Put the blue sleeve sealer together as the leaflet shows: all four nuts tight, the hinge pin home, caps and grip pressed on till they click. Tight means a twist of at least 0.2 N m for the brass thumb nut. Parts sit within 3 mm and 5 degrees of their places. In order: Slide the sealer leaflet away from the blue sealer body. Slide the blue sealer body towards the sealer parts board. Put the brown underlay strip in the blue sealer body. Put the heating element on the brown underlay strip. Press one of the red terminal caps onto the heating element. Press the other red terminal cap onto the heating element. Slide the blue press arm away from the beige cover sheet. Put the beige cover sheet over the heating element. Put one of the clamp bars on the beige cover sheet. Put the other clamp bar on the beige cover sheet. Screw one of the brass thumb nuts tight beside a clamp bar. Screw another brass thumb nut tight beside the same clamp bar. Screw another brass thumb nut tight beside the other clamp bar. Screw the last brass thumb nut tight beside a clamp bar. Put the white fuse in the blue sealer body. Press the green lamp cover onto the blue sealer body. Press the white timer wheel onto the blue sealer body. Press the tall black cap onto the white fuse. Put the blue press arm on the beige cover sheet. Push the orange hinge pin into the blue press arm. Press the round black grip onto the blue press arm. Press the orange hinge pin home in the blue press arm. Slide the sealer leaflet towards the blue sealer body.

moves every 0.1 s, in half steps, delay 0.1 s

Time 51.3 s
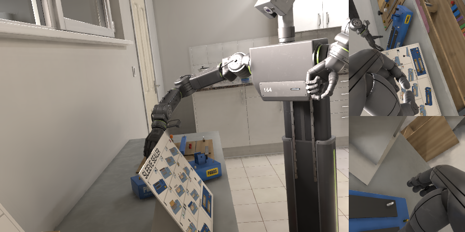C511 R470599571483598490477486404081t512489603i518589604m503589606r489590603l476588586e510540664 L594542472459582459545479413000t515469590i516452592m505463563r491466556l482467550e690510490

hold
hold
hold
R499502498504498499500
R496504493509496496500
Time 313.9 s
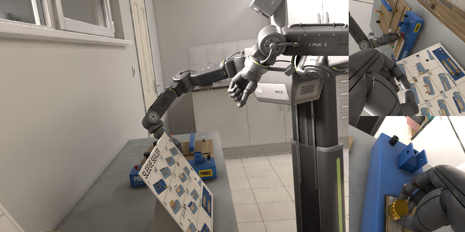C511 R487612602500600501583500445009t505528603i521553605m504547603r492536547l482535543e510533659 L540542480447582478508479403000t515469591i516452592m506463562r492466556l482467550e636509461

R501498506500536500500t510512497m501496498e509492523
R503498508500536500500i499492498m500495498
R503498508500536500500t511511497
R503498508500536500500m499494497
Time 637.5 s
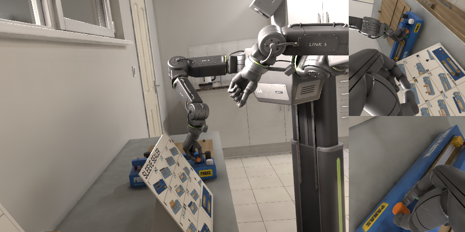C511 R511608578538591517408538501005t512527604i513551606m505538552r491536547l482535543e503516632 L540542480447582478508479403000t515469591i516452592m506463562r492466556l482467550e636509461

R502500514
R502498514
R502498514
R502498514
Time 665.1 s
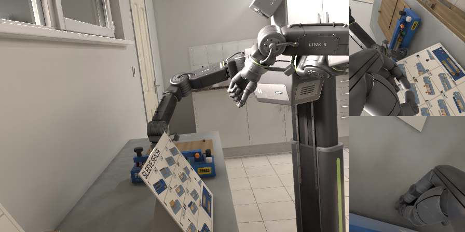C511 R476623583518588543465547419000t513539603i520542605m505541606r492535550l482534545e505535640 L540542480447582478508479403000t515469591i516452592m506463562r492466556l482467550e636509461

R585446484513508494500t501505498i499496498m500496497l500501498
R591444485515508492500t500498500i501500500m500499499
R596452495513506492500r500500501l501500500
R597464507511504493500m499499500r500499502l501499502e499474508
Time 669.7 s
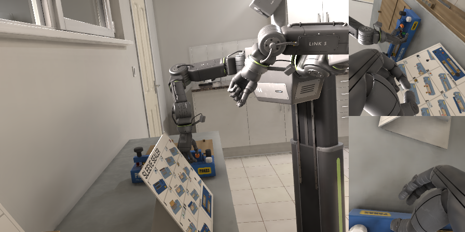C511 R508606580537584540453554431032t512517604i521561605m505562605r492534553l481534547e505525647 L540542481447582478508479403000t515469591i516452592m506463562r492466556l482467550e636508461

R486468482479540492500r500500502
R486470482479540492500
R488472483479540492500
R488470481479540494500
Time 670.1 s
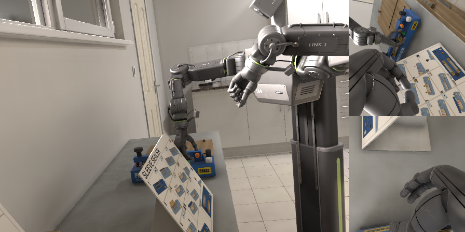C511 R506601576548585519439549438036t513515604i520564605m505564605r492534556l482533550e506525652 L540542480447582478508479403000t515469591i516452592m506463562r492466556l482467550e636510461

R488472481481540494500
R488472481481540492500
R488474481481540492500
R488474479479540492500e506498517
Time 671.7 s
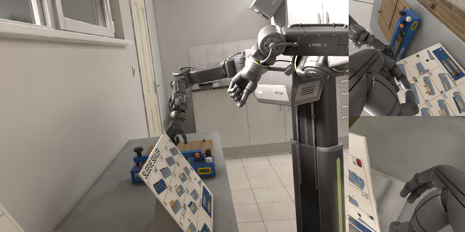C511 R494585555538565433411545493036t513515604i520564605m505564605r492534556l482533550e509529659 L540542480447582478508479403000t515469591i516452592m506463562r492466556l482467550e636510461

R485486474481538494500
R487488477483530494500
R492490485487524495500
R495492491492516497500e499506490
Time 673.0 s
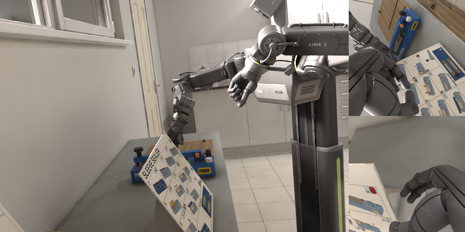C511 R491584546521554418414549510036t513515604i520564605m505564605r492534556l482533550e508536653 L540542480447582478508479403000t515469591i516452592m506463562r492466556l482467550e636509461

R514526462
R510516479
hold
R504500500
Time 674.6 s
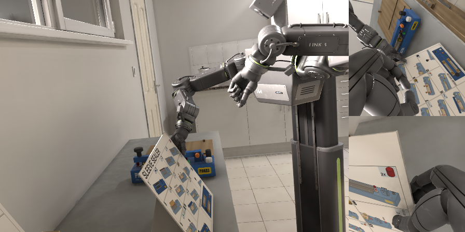C511 R494590538521554418413549510015t513524604i520555605m505550605r492534556l482533550e507540645 L540542480447582478508479403000t515469591i516452592m506463562r492466556l482467550e636510461

Rt500504500i500497500m500495500
Rt500504500i500497500m500495500
Rt500504500i500497500
Rt500504500i500497500m500499500
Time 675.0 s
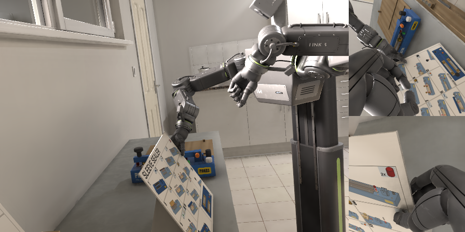C511 R494590538521554418413549510006t513529604i520551605m505544605r492534556l482533550e507540645 L540542480447582478508479403000t515469591i516452592m506463562r492466556l482467550e636510461

Rt500501500i500496500
Rt500499500
Ri500496501
Ri500496501
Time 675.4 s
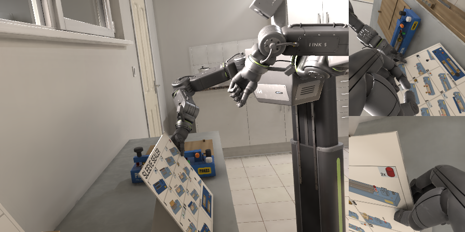C511 R494590538521554418413549510003t513530605i520547605m505544606r492534556l482533550e507540645 L540542480447582478508479403000t515469591i516452592m506463562r492466556l482467550e636510461

Ri500495500
Rt500508498i499497498m500496498r500500499
Rt501514495i499496496m500493496r500500497l500500498
Rt502519493i498494496m499491495
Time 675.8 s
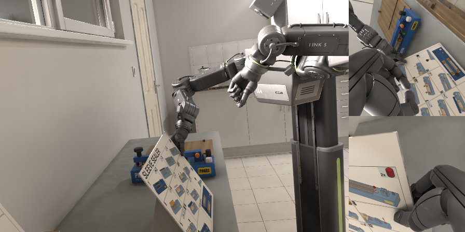C511 R494590538521554418413549510001t513530605i520543606m505543605r492534556l482533550e507540645 L540542480447582478508479403000t515469591i516452592m506463562r492466556l482467550e636510461

Rt502517493
Rr500500498l501500498
Rm500491495r500500498
Rr500500498l501500498
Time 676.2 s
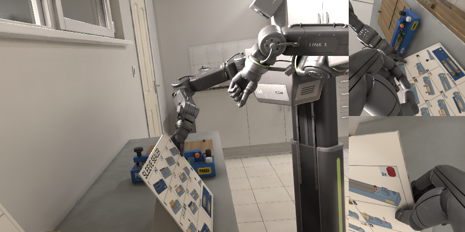C511 R494590538521554418413549510000t513532604i519543604m504543605r492534553l482533548e507540645 L541542480447582478508479403000t515469591i516452592m506463562r492466556l482467550e636510461

Rr500500498l500500498
hold
Rt501516494r500500498l500500498
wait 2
Rr499501498l500501499
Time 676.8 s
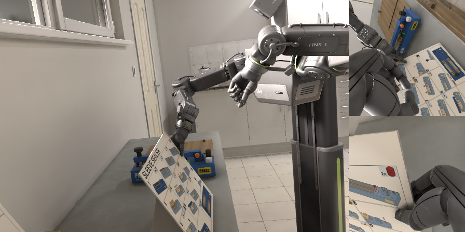C511 R494590538521554418413549510000t513532604i519543604m507543605r492533549l483533544e507540645 L540542480447582478508479403000t515469591i516452592m506463562r492466556l482467550e636510461

hold
R501498508
R502498516
R505498526
R506498534
R507498541
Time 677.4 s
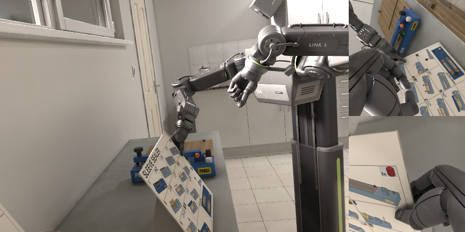C511 R494590540521554418413549510000t513532604i519543604m507543605r491534548l482534543e507540647 L540542480447582478508479403000t515469591i516452592m506463562r492466556l482467550e636510461

R506498550
R508498555i499495498m498490494r500501499l500501499
R509498559e514486551
R509498561500502500500
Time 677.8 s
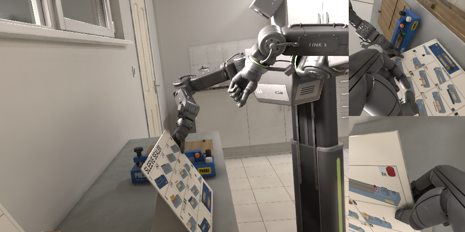C511 R495590547521554418413549510000t513532604i519543604m506543605r491534547l482534543e509540654 L540542480447582478508479403000t515469591i516452592m506463562r492466556l482467550e636510461

R509500561t502516493m501491495r500501500
R509500561
R509500561
R507500564
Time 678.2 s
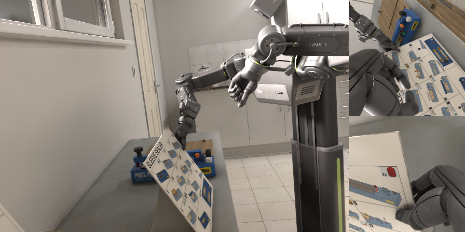C511 R496590557520554418413549511000t512532604i519543605m503543605r492536547l482535542e512538664 L540542480447582478508479403000t515469591i516452592m506463562r492466556l482467550e636510461

R507500564
R509498563
R509498561
R509500557
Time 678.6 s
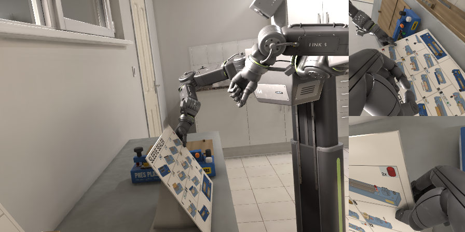C511 R497590568520554418413549511000t513532604i519544605m504543605r492536547l482535542e517536674 L540542480447582478508479403000t515469591i516452592m506463562r492466556l482467550e636510461

R508500551
R507500543
R506498538
R505500530
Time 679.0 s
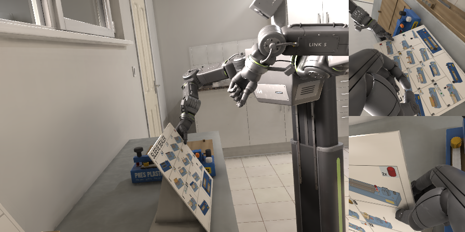C511 R498590577520554418413549511000t512533604i519544605m504543605r492536547l482535542e523534681 L540542480447582478508479403000t515469591i516452592m506463562r492466556l482467550e636510461

R505500522
R504500514
hold
hold
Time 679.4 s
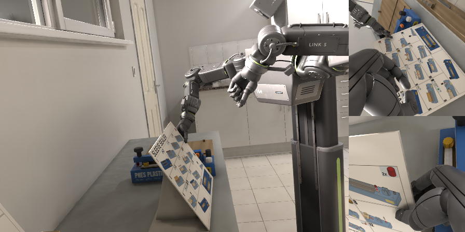C511 R499590581520554418413549511000t513532604i519544605m504543605r492536547l482535542e526533685 L540542480447582478508479403000t515469591i516452592m506463562r492466556l482467550e636510461

hold
Rt501512496i500497499m500492496 Lt500502500i499497500
Rt500504499i500499500m500497499 Lt499508500i498492500
Rt500499500i500501500m500501500 Lt499513500i498487499
Rt500499500i500501500 Lt499517501i498484499
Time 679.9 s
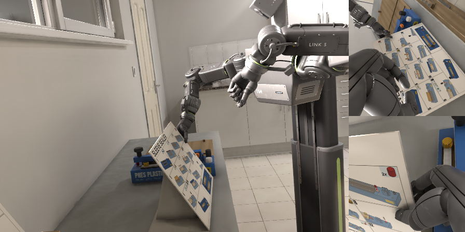C511 R499590581520554418413549511000t512532604i520544605m503543605r492536547l482535542e526532685 L540542480447582478508479403002t515471591i515450592m506463562r492466556l482467550e636510461

Rt500499500i500502500m500502500 Lt498513501i498487500
Rt500498500i500503500m500503500 Lt498509500
Rt500495500i500507500m500508500r500499501l500499501
Rt500488500i500512500m500513500r500498503l501498502
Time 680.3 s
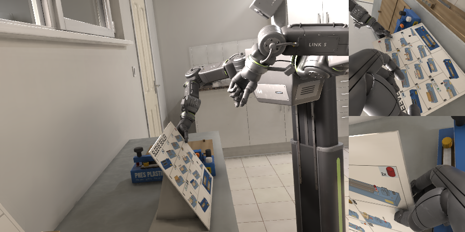C511 R499590581520554418413549511003t513530604i519546605m503545605r492536547l482535542e526532685 L540542480447582478508479403027t513488592i513433592m506463562r492466556l482467550e636510461

Ri500513500m501513500r500499505l500499504 Lt501501499
Rr500499504l500499503
Rt500497500m502505500l500499505
Rm501502500r500500502
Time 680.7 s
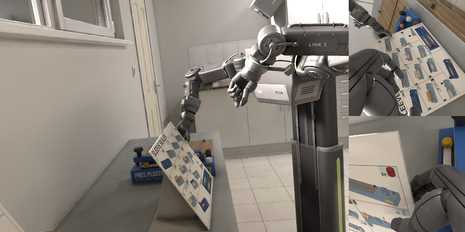C511 R499590581520554418413549511027t513519604i519559605m504559605r492534551l482533546e526532685 L540542480447582478508479403029t513489591i513432592m506463562r492466556l482467550e636510461

Rr500500502
hold
Rr500500502
Rl500500501
R500496504
R498490514r500500501
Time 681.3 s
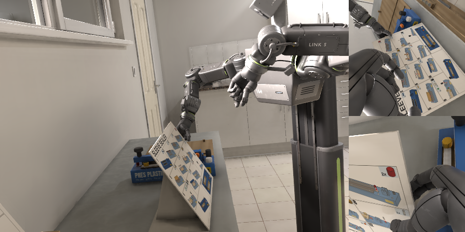C511 R499590581520554418413549511030t513518604i519560605m505561605r492534555l482532550e526532685 L540542480447582478508479403029t513489591i513432592m506463562r492466556l482467550e636510461

R495480529
R492470549500498502500
R488462570503496506500t500497500i500503501m500503500
R486460588510490513500t500491500i500509501m500509500
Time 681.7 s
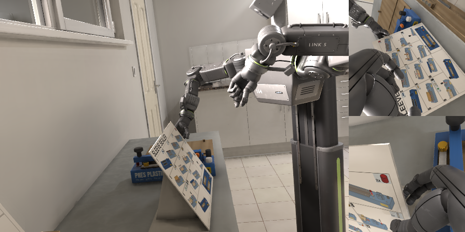C511 R498587585520554418413549511030t513518604i519560605m505561605r492534555l482532550e529530688 L540542480447582478508479403029t513489591i513432592m506463562r492466556l482467550e636510461

R485462600516482520500t500486500i500514500m500514500
R487468600521476526500t500483500i500517500m500517500
R489476596523474528500t500485500i500515500m500515500
R492480591523472528500m500509500
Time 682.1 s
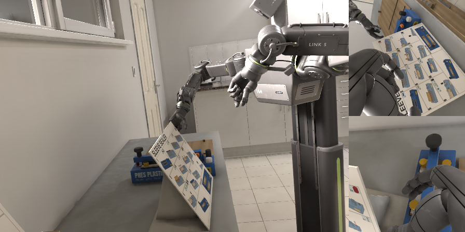C511 R495581602521562425408539507056t512505605i520574606m505574605r492534555l482532550e541524698 L540542481447582478508479403029t513489591i513432592m506463562r492466556l482467550e636510461

R492482589524472529500
R492482589524472529500e566488529
R492482589524472529500e563488523
R494482589524472529500e563490519
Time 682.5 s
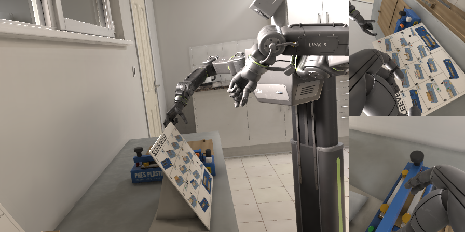C511 R493578618520576438403522495075t512496605i520583606m505583605r492534555l482532550e553521703 L540542481447582478508479403029t513489591i513432592m506463562r492466556l482467550e635510461

R494484587524474529500e560490517
R495486579521476526500
R496486567519478522500
R498490553514484517500
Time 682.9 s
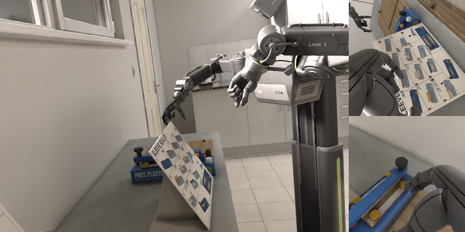C511 R492576633515586452402507482075t512496605i520583606m505583605r492534555l482532550e564519707 L540542481447582478508479403029t513489591i513432592m506463562r492466556l482467550e635510461

R498492538512488513500
R501496522
hold
hold
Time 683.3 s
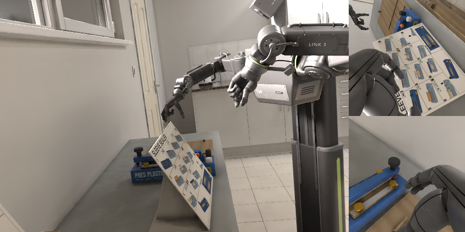C511 R491574641511591459403500474075t512496605i520583606m505583605r492534555l482532550e568518707 L540542481447582478508479403029t513489591i513432592m506463562r492466556l482467550e635510461

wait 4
L502500502
hold
hold
R497502494500494502500t500505500i500496500m500495500
R495504489502488504500t500511500i500490500m500489500
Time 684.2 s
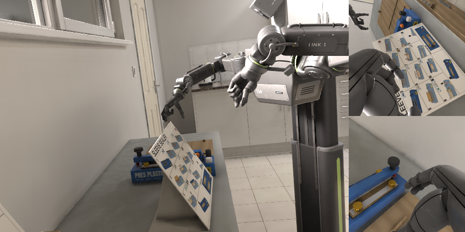C511 R491574641511591459403500474075t512496605i520583606m505583605r492534555l482532550e568518707 L540542481447582478508479403029t513489591i513432592m506463562r492466556l482467550e635510461

R487510477505480507500t500511500i500490500m500489500
R482514470507472509500t500510500i500491500m500494500
R477518460509466511500t500504500i500497500m500495500
R475518457509460511500t500503500i500497500
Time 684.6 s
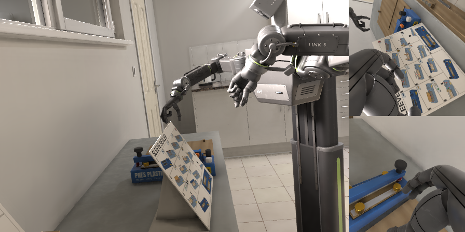C511 R488577637512592464408497462051t513508605i519572606m505572606r492534555l482532550e564519707 L540542481447582478508479403029t513489591i513432592m506463562r492466556l482467550e635510461

R474520453510458513500t500499500i500501500m500499500
R474520453510458513500t500505499i500498499m500498499r500500499l501501499 L504498502
R474520453512458515500t500501500i500500499m500499500r499500500l501500500
R474520453512458515500t500503500m500497500r499500500
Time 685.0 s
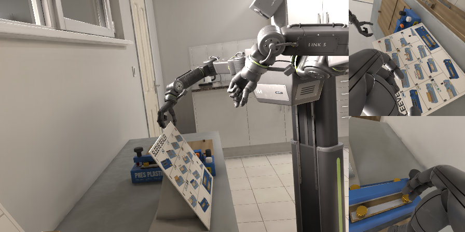C511 R484580630514595473421494440047t513511604i519570605m505569605r492534555l482533550e552521703 L540542481447582478508479403029t513489591i513432592m506463562r492466556l482467550e635510461

R474522453512456515500t500499500i500499500m500500501r500500501
R474522453510456513500m500501500
R474522453510458513500m500501500
R474520453510458513500
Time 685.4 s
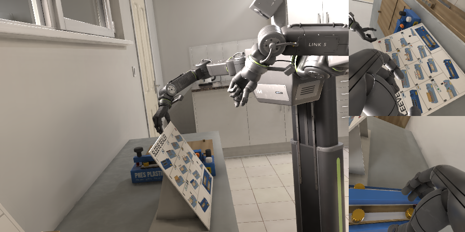C511 R479585622512598483440493420046t513511604i519569605m505569606r492534556l482532550e541524698 L540542481447582478508479403029t513489591i513432592m506463562r492466556l482467550e636510461

R474520453512458515500
R474520453512458515500e440510451
R474522453512458513500e442504448
R474522453512458513500e445508446
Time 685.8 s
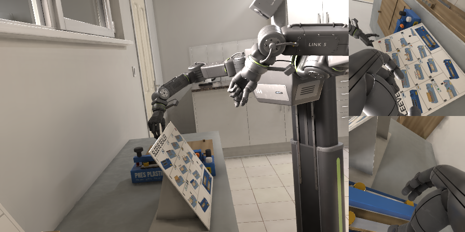C511 R474588614508599491462495407046t513510604i519569605m505569606r492534556l482532550e530526690 L540542481447582478508479403029t513489591i513432592m506463562r492466556l482467550e636510461

R475532455512458513500e449516443
R477542458510460513500e453524441
R484556470507472509500e464522452
R492564483505484506500
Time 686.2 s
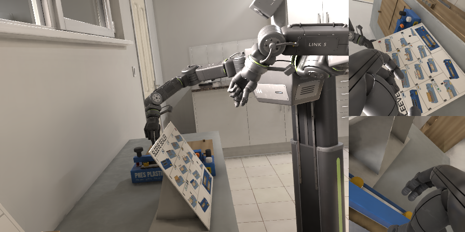C511 R469595606502600499487499401046t513510604i519569605m505569606r492534556l482532550e521529680 L540542481447582478508479403029t513489591i513432592m506463562r492466556l482467550e636510461

R497558494502494504500
R502546500
R502536500
R502532502
